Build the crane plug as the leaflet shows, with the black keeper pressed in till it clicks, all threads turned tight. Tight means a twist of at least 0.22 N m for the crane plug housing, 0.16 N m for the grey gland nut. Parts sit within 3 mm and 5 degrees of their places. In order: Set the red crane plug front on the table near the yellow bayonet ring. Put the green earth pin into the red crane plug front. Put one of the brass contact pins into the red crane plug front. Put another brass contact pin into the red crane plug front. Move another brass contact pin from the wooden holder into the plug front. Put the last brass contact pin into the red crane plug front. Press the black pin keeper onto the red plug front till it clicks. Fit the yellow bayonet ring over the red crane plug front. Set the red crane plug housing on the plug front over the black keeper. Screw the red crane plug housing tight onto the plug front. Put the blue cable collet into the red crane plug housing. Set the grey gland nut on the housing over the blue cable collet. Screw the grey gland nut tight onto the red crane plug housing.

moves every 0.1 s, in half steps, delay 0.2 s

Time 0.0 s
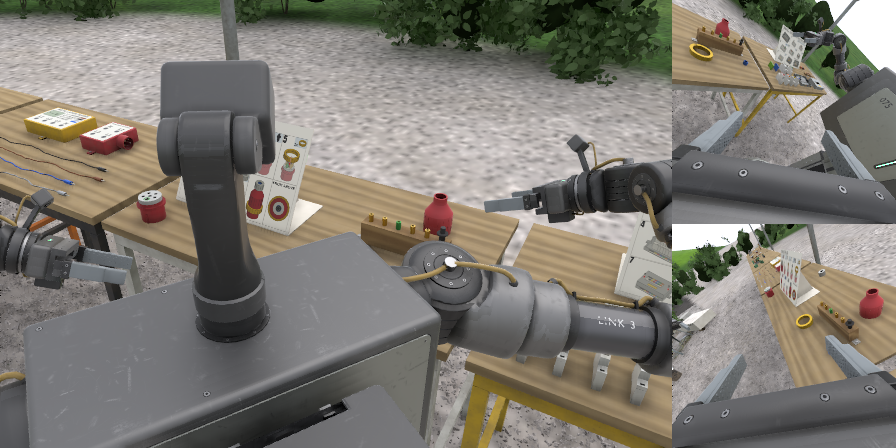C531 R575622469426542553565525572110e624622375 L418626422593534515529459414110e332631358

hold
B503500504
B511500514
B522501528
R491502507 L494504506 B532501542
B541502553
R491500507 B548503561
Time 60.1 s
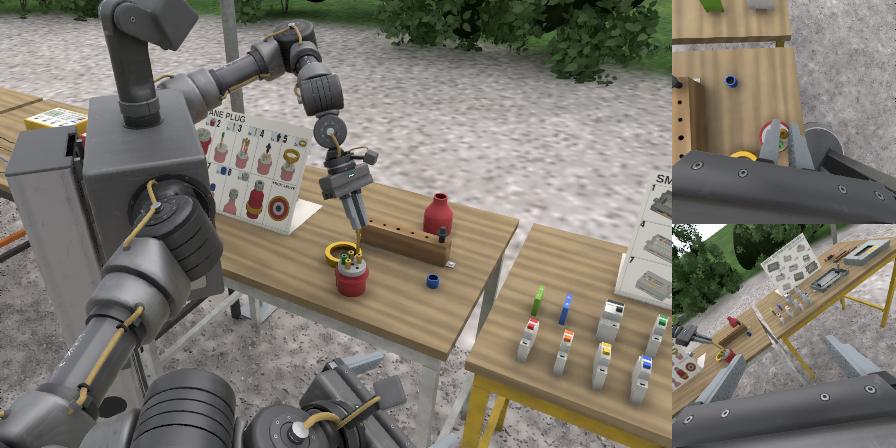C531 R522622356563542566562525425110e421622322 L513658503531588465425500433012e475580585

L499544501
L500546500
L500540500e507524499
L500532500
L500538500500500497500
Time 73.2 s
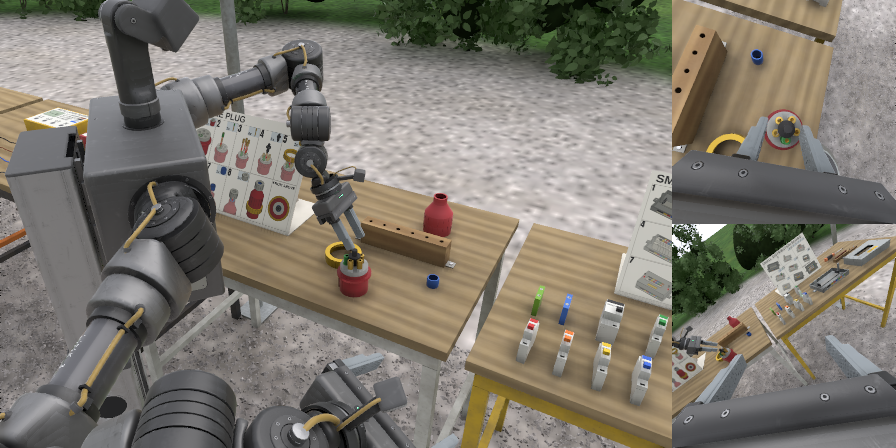C531 R522623355563542566562525425110e421622322 L511673510546586477455500411044e478590585

L482564588503478509529
L487576569503482506500
L490572547503488503500
L493560527503494503500
L496548510
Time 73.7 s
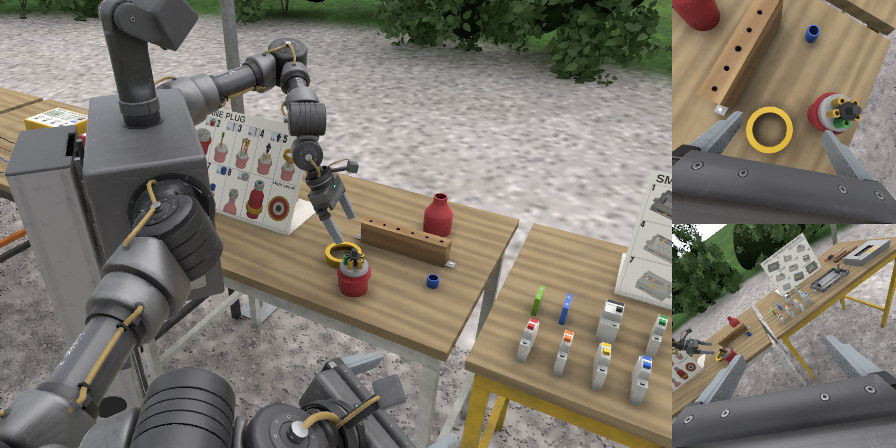C531 R522622356563542566562525425110e421622322 L505681536543590489475500403109e468595599

L497540503e501530501
L499528501
L500516500
L500506500
hold
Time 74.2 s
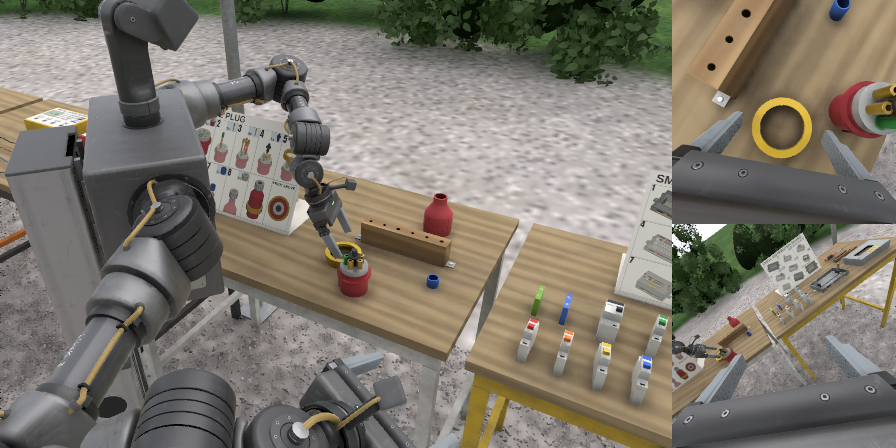C531 R522623356563542566562525425110e421621322 L504694539542590491478501403109e466606602

hold
hold
L501518499
L503536500
L503540500
L501532501
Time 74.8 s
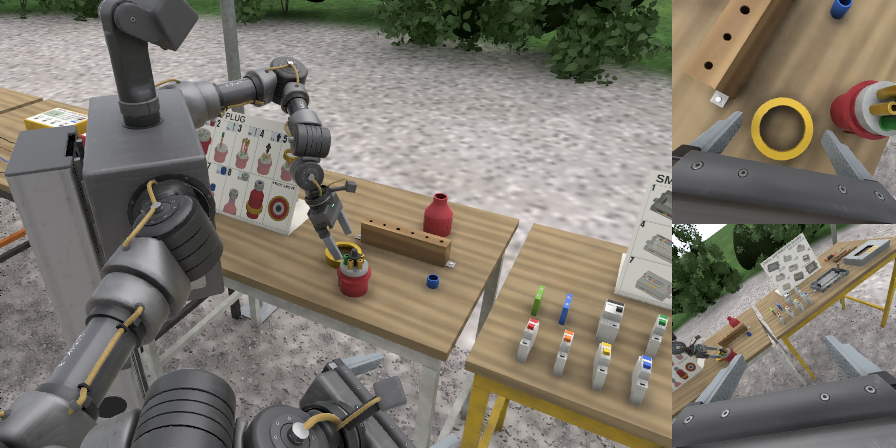C531 R521623356563542566562525425110e421622322 L505696539542590491478501403109e466608602

L497520500
hold
hold
L500500500500500500480
hold
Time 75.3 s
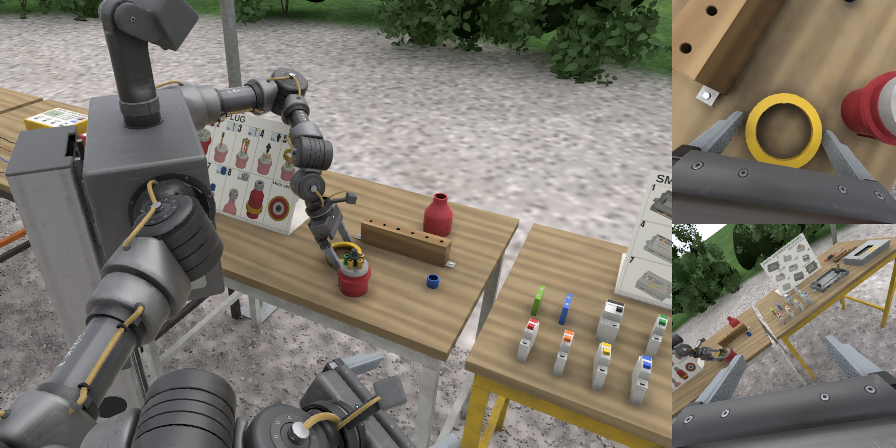C531 R522623356563542566562525425110e421622322 L505703539542590491478501403109e466614602

hold
L500500500
hold
L500500500500500500496
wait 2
L500478500
L500452497
L502432490499502499500
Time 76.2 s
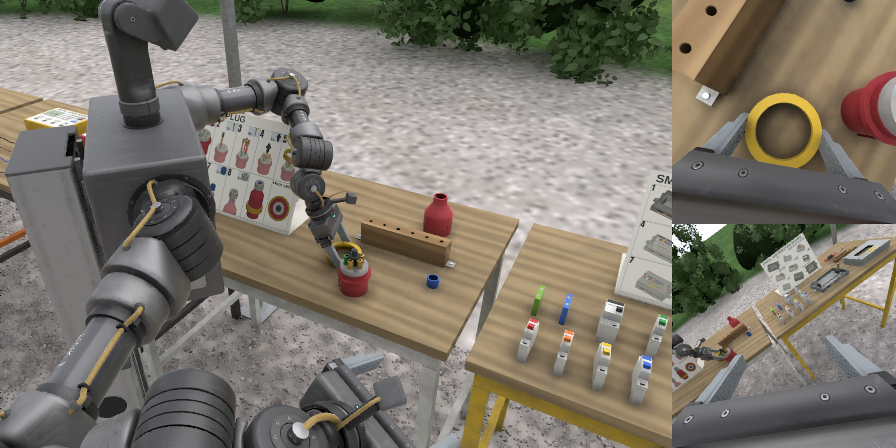C531 R522623356563542566562525425110e421622322 L505703539542590491478501403092e466614602

L503422483500506497500e513428487
L503414475500508497500
L505410465500512497500
L506410455500514497500
L509416446500516500500
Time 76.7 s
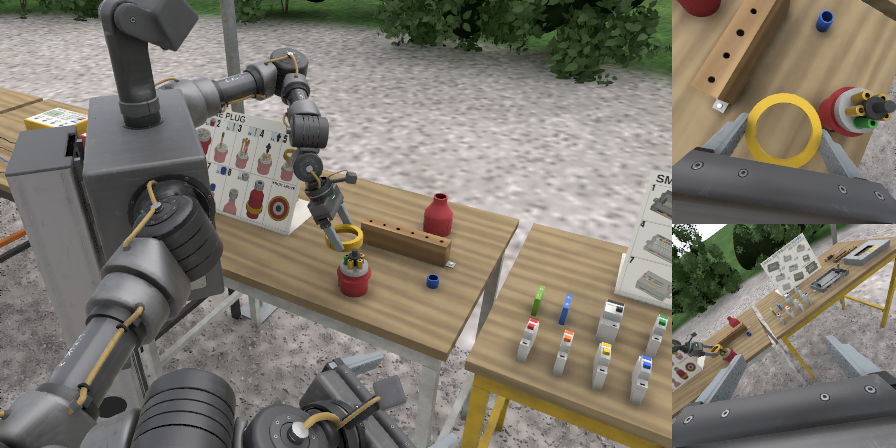C531 R521623356563542566562525425110e421622322 L505688537543590490475501403092e468599599

L513432434500520503500
L518448421501522504500e530450439
L519466417501518504500
L519484422500514503500
L512508449
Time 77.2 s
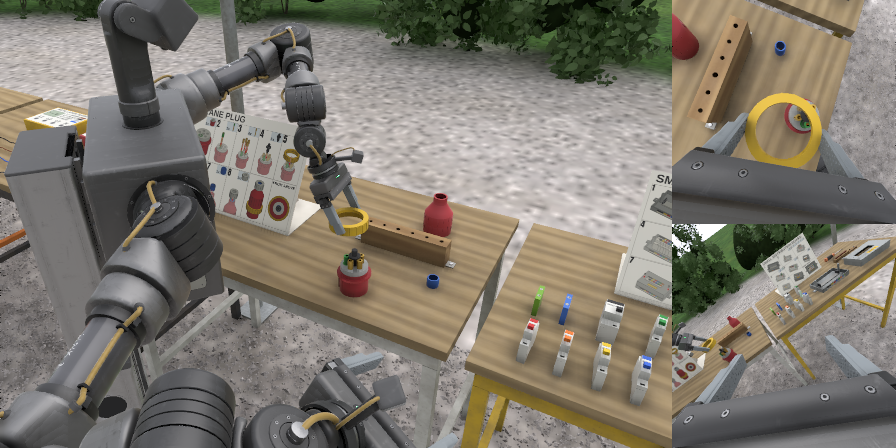C531 R521622356563542566562525425110e421622322 L508666520540590483459501409092e473582589

L503524480
L499526499499502499500
L500516503
hold
L500504500
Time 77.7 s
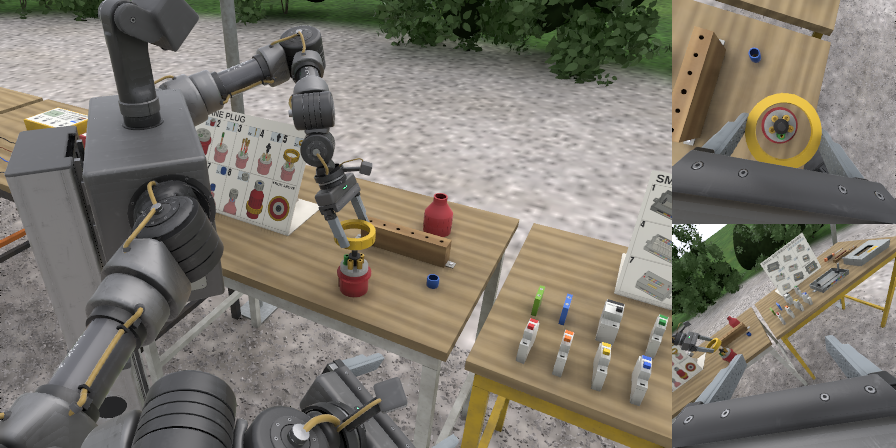C531 R522623356563542566562525425110e421622322 L511667509538590480453501412092e479583579

hold
hold
hold
hold
hold
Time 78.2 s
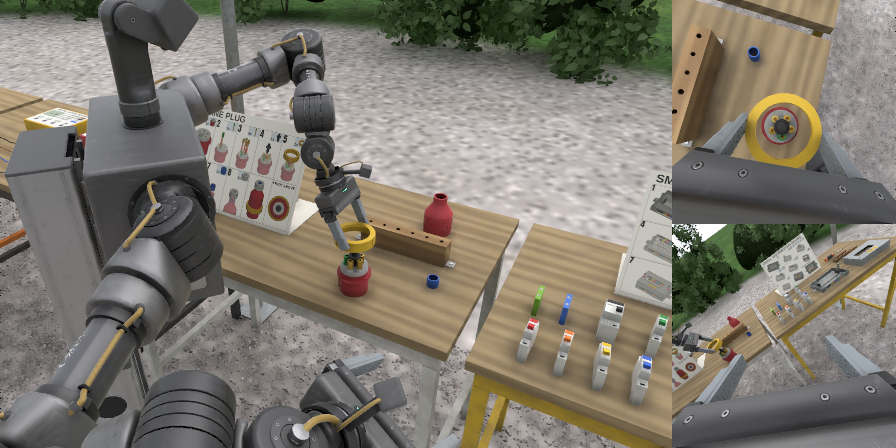C531 R522623355563542566562525425110e421622322 L511669509538590480453500412092e480584580

L500516497
L500536497500500503500
L499552499
L500560500
L500566500e508556500
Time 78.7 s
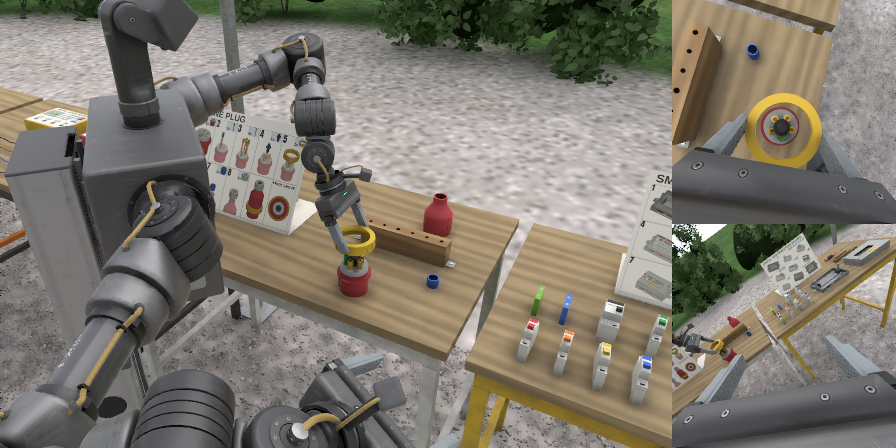C531 R521623355563542566562525425110e421622322 L511672508538590480453500412092e481587579

L499566501e507552499
L499552501
L499536501
L500528500
L499526501
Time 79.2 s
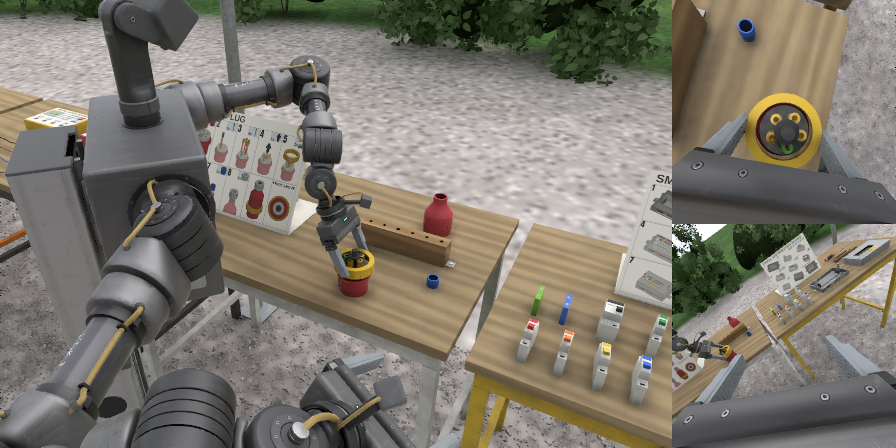C531 R522623356563542566562525425110e421621322 L511688509537591480453500412092e483601579

L499516501
L500506500
hold
hold
R500508528500492500490 L500498500500500500514
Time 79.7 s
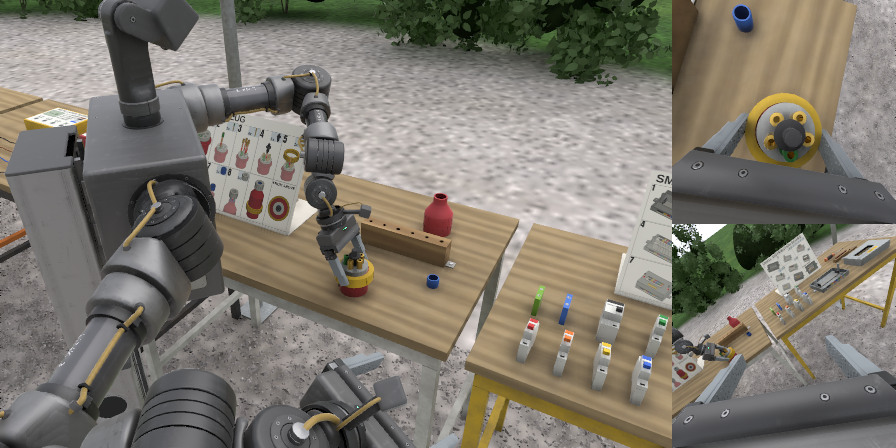C531 R522623356563542566562525425110e421622322 L511694509537591480453500412092e483606579

R499518559500484503500 L500494500
R498526586500476503500 L500476500
R498530603500470503500e540514495 L501452501
R500532609500468500500e552514493 L507434504500498500500
R502532610501470499500e551510495 L517428509499496499496
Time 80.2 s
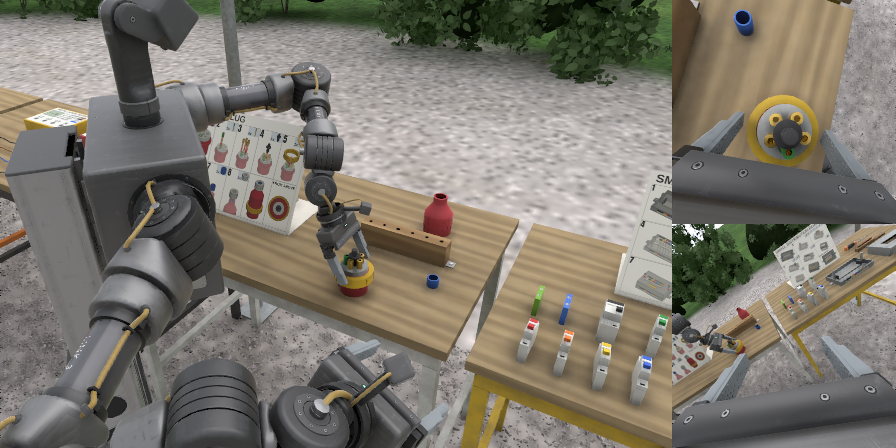C531 R521627369553542573571526434100e424623321 L511690508537591480453500412106e483604579

R502534610500470497500e557504495 L542440523500492497500
R502534610501470496500e562500495 L570456540500490497500
R505534610503472494500e567494496 L587468552499486499500
R506536609501474493500e571486498 L590476557499486499500
R505538608500476492500e582480501 L587480560500486497500
